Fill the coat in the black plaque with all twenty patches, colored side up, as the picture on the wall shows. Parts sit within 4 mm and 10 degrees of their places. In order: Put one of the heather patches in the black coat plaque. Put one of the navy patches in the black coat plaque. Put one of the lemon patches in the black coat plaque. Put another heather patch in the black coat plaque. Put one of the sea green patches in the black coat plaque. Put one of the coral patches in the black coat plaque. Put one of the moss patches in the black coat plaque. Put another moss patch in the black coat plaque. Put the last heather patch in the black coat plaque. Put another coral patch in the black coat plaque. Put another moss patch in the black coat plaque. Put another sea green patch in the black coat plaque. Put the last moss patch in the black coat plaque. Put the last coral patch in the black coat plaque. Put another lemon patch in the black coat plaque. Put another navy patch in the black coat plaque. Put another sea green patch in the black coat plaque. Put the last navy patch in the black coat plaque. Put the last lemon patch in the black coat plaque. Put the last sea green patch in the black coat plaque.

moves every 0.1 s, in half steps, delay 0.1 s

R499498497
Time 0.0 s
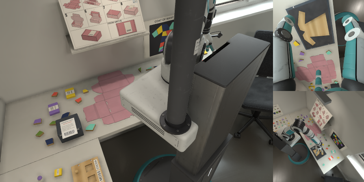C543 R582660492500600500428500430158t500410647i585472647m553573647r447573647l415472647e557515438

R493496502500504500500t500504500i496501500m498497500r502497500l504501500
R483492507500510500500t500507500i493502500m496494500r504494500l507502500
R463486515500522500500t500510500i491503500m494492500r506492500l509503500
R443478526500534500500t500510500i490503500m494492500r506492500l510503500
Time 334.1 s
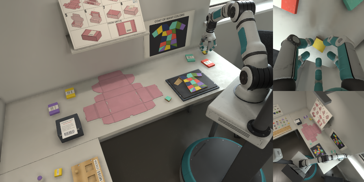C543 R627711594500600500507500600049t500467647i531490646m519526646r481526647l469490647e630603503

R499528496502498501500
R499530496
R501520498
hold
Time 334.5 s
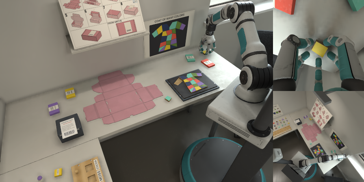C543 R627717594500600500506500600049t500467647i531490646m519526646r481526647l469490647e630605504

R501502498
Rt500502500i499500500m499499500r501499500l502501500
Rt500505500i496501500m497496500r503496500l505502500
hold
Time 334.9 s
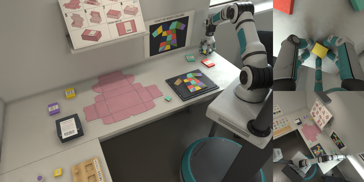C543 R627718594500600500506500600046t500469647i530490646m518525647r482525647l470491647e630605505

Rt500505500i496501500m497496500r503496500l505501500
Rt500505500i496501500m497496500r503496500l505501500
Rt500505500i496501500m497496500r503496500l505501500
Rt500499500i496502500m501500500r503496500l505502500
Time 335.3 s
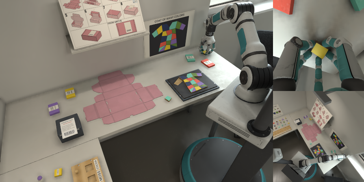C543 R627718594500600500506500600037t500474647i526491647m515522647r485521647l476492647e630605505

Ri501500500m501500499r500499500l505502500
Rt500499499l505502500
Rl506502499
Rt500502499i498501499m499498499r502498499l502501499
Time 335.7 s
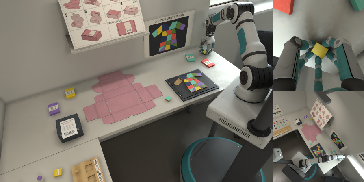C543 R627718594500600500506500600038t500472647i527491647m517523647r485520647l481494647e630605505

Rt500504499i494502498m496495498r504495498l505501497
R501496498
R501486498i494502498r503496498
R501474498t500503499m497496498l504501498
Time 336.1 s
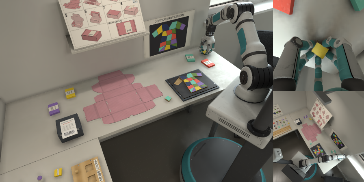C543 R627717594500600500506500600035t500474646i527492647m516522646r486518647l482494646e630605504

R499460496
R499456496r503498498
R501470498
R501488498
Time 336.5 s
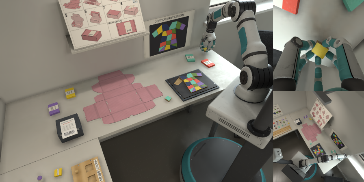C543 R627710594500600501506499600034t500474646i526492647m516522646r486518646l482494646e630601502

hold
hold
R492498487500498500500
R482498473500496500500
R463496452500494500500
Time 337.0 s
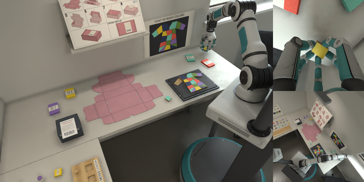C543 R626710592500600500505500600035t500474646i526492647m516522646r486518646l482494646e630599501

R447496432500490500500
R431498409500486500500
R423498396500484500500i494501498m498496498r504499499
R418498392500484500500
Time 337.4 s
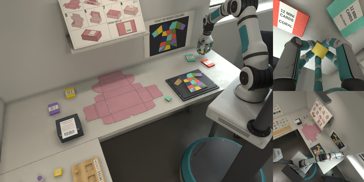C543 R614710576500600501497499600035t500474646i526492647m516522646r486518646l482494646e624588491

R417498390498484499500
R419498390497484501500
R418498392499484502500
R418498392499484502500
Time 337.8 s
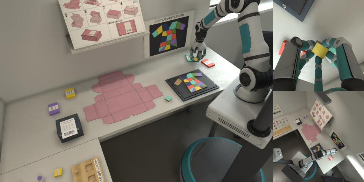C543 R596710553500600501485499599035t500474646i526491647m516522646r487518646l482495646e617579478

R419498390498484499500
R419498390498482499500
R418498392499482502500
R419498395499484502500r503498499l503500498
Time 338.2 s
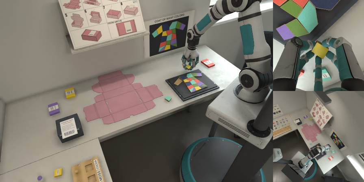C543 R578710529501600501472500596035t500474646i526491647m516522646r487518646l482495646e611573466

R420498397497484501500
R429498409497486501500
R443498426499488502500
R463502447499492502500
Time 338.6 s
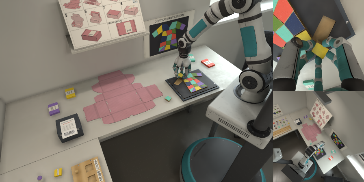C543 R561710508500600501462500592035t500474646i526491647m516522646r487518646l482494646e606571457

R479506470
R492512487497498501500
R499516497
R502512501
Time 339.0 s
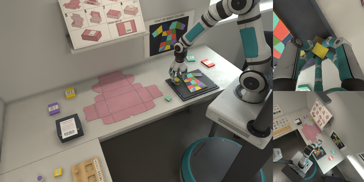C543 R557712502500600500459500591035t500474646i526491647m516522646r487518646l482494646e604572457

R504508501i495502498m498497499r502499499l502500499
Rt500501500i498501500m499499500r501500500l501500500
Rt500499500i501500500m500501500r500501500l499500500
Rr500501500
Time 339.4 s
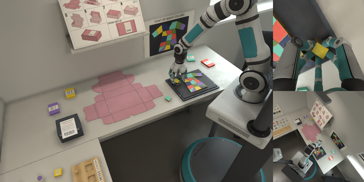C543 R557714503500600500459500591035t500474647i527491647m517523647r486518646l481494646e603572458

Rt500499500m501501500r499501500
Rt500499500i501499500r499501500l499499500
Rt500497500i503499500m502502500r498503500l497499500
Rt500495500i504498500m503503500r498504500l496498500
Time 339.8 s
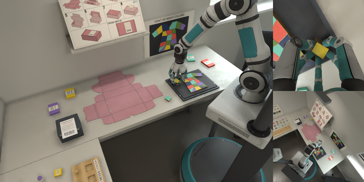C543 R557714503500600500459500591038t500472647i528491647m517524647r485520647l480494646e603572458

Rt500497500i503499500m502503500r496505500l493498500
Ri501500500m500501500r497504500l492497501
Ri499500500r498503500
hold
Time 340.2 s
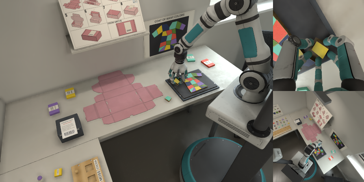C543 R557714503500600500459500591047t500469647i531490647m519526647r482524646l473492646e603572458

Rl498499500
hold
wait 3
R504500501
hold
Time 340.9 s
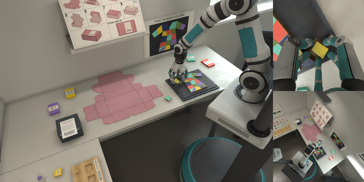C543 R557714503500600500459500591047t500469647i530490647m519526647r482525647l470490646e603572458

hold
hold
R501496498503500492500
R501492498503500480500
R500490500503500472500
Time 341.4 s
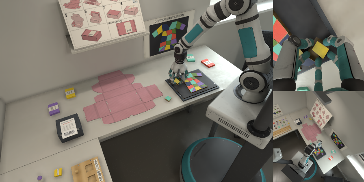C543 R557714503504600501459501591047t500469647i530490647m519526647r482525647l470490646e601573458

R499492502504500470500
R503494503504500476500
R509496505
R513498506
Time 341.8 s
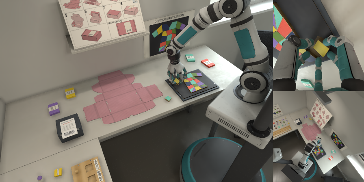C543 R558712503523597503459507591047t500469647i530490647m519526647r482525647l470490646e597575458

R513498506
R511498506
R510498508
R512500508
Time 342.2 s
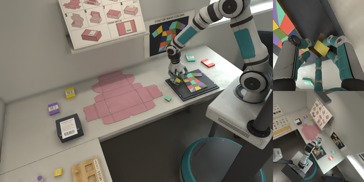C543 R560712505523597503459507591047t500469647i530490647m519526647r482525647l470490646e597575459

R512498508
R513498506
R511498504
R510498501
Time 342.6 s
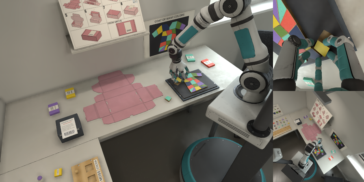C543 R562712506523597503460507591047t500469647i530490647m519526647r482525647l470490646e598575459

R509498499
hold
hold
R498500499
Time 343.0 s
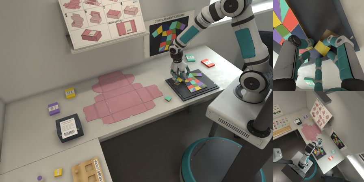C543 R563712506523597503459507591047t500469647i530490647m519526647r482525647l470490646e599575459

R494500498
R496498499
hold
hold
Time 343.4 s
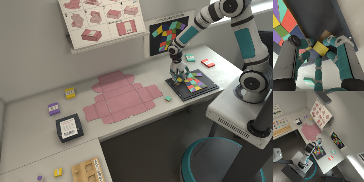C543 R562712506523597503459507591047t500469647i530490647m519526647r482525647l470490646e598575459

hold
R502488501
R503478499t500501500i499501500m499499500r500499500l501500500
R497478491499504502500
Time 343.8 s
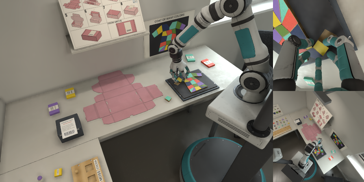C543 R562710506523597503459507591047t500469647i530490647m519526647r482525647l470490646e599574458

R491486478501508503500
R478494459502516507500
R465498440503524511500
R453498419504532514500
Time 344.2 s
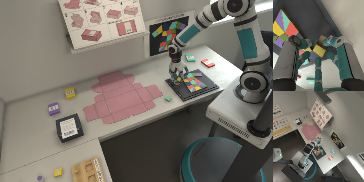C543 R557708498518598502470504595045t500470647i529491647m518525647r482525647l471490646e600572454

R446498404505536516500
R441498398503538518500
R443498401501540517500
R453498415499534516500
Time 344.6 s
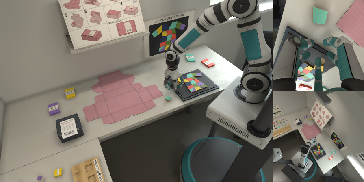C543 R544708476507600502498499600045t500470647i529491647m518525647r482525646l471490646e600570445

R462500430497526514500
R473510453499518510500
R484520472498512506500
R496514488
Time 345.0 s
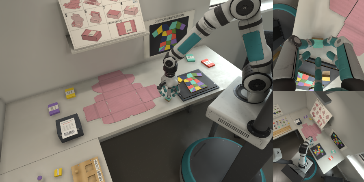C543 R537711465501600500513500599045t500470647i529491647m518525647r482525646l471490646e598570442

R501504498
hold
hold
R502514501
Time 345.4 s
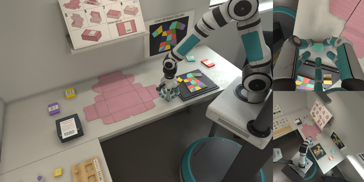C543 R537712465500600500513500599045t500470647i529491647m518525647r482525646l471490646e598570442

R502528501
R502530501
R502522501
R502510501
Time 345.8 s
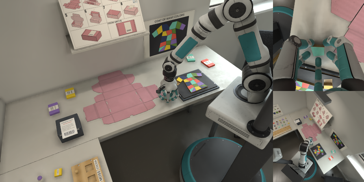C543 R537718465500600500513500599045t500470647i529491647m518525647r482525646l471490646e593573444

hold
hold
Rt500504500i496501500m498497500r502498500l503501500
Rt500505500i494502500m497496500r503496500l504502500
Rt500505500m497496500l504502500
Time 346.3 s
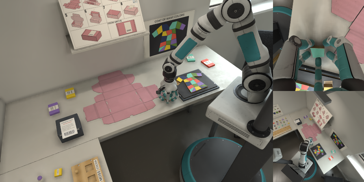C543 R537718465500600500513500599040t500473647i527491647m517523647r483523647l473491647e593573444

Rt500505500i494502500m497496500r503496500l505502500
Rt500505500i494502500m497496500r503496500l505501500
Rt500505500i494502500m497496500r503496500l505501500
Rt500500499m500499500r500500499l500500499
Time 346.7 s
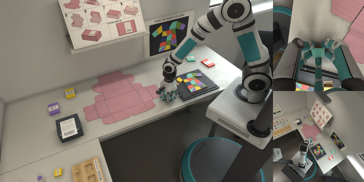C543 R537718465500600500513500599033t500477647i521493648m514520647r485521647l476493647e593573444

Rt500504498i494502497m497495497r504495497l505502497
R504494501l506502497
R504484501i496502497
R503470499m497497498
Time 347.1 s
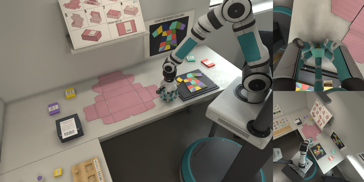C543 R537717465500600500513500599032t500477647i520493647m514519646r485520647l476493647e594572443

R503456499r503495498l505501498
R502462501l505502498
R502480501i498502499m496498499
hold
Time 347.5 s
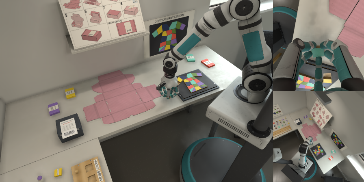C543 R537710465500600500513500599031t500478647i519493646m514518646r485521647l477492647e599570442

hold
hold
R503498503500494500500
R504498506500484500500i499502499m496498498r502493497l505503498
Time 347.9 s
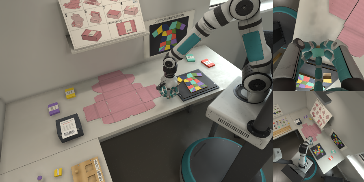C543 R537710465500600500511500599031t500478647i519493646m514518647r485521647l477492647e599570442

R507498511500470500500
R512498515500456500500
R515498520500444500500
R516498522500434500500
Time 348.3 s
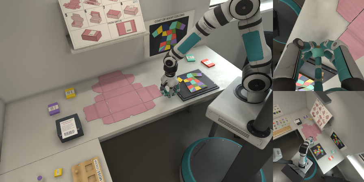C543 R539710468500600500480500598031t500478647i519494646m513519646r484521647l476492647e600570443

R516498522500430500500
R516498522500428500500
R515498524500428500500
R517498525500430500500
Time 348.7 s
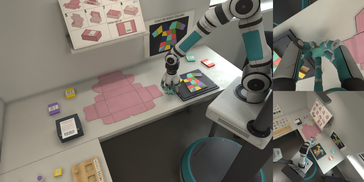C543 R542710473500600500433500575031t500478647i519494646m513519646r484521647l476492647e601569444

R517498525502430501500
R516498522502428501500
R516498522500428500500
R517498525500430500500
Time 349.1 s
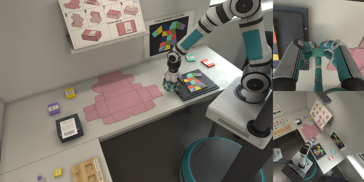C543 R545710478500600500405500531031t500478647i519494646m513519646r484521647l476492647e602569446

R515500524500430500500
R516500522500428500500
R516498522500428500500
R518498523500430500500
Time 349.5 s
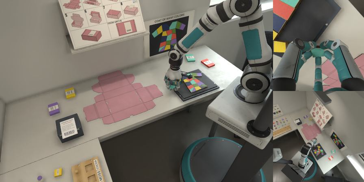C543 R548710484500600500402500478031t500478647i519494646m513519646r484521647l476492647e603569448

R517498525500430500500
R517498525500428500500
R515498524502428501500
R516498522502428501500
